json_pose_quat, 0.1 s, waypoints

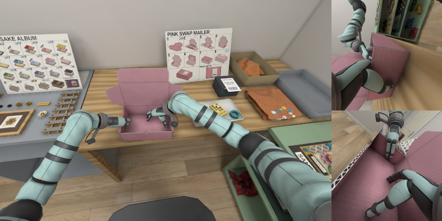R 519 -31 793, 2 4 -100, 45 89 4, 81, tips 21 -11 103, 18 88 105, 6 88 105. L 526 127 805, 53 -11 -84, 5 99 -10, 5, tips 11 -32 104, 17 -49 103, 3 -49 106. Base. Head -8 43. Camera 142 -13 1350, 62 -10 -78, -14 -99 2
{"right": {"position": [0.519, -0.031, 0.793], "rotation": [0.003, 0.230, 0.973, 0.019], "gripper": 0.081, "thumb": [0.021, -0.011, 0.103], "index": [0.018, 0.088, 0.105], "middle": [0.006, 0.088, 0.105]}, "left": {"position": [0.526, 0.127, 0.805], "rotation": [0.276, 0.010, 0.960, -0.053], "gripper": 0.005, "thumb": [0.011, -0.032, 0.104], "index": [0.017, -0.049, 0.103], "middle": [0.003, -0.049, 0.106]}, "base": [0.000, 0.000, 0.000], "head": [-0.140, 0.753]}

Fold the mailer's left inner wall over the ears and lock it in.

{"right": {"position": [0.520, -0.033, 0.780], "rotation": [0.005, 0.226, 0.974, 0.016], "gripper": 0.072, "thumb": [0.008, -0.002, 0.104], "index": [0.018, 0.089, 0.105], "middle": [0.003, 0.083, 0.106]}, "left": {"position": [0.526, 0.127, 0.802], "rotation": [0.276, 0.009, 0.959, -0.055], "gripper": 0.000, "thumb": [0.014, -0.048, 0.098], "index": [0.017, -0.047, 0.102], "middle": [0.004, -0.042, 0.102]}, "base": [0.015, -0.044, 0.000], "head": [-0.129, 0.759]}
